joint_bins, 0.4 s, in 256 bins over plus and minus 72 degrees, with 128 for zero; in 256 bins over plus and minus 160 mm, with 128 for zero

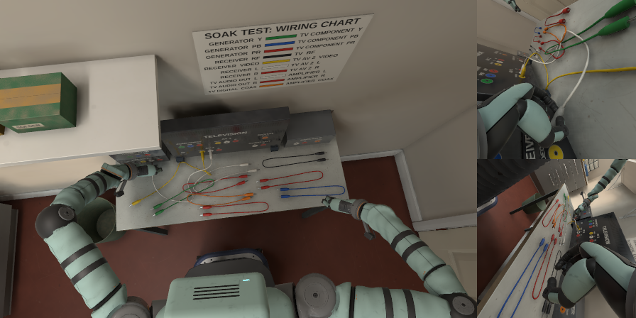R joints 88 126 -112 129 147 -27 -99, 349 -401 125, 39 -12 -91, 29 96 0, 8, tips 14 25 91, 15 54 92, 5 37 62. L joints 105 57 -140 85 25 30 17, 566 243 24, 37 -1 -93, 2 100 0, 2, tips 15 -29 91, 16 -49 92, 5 -37 54. Torso joints 200. Base. Camera 224 -50 1218, 28 -4 -96, -12 -99 0

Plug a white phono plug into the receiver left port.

128 128 128 128 128 128 128 26 128 128 128 128 128 128 128 128 128 125 127 131 123 123 130 131 0 128 128 128 128 128 128 128 128 128 128 128 128 128
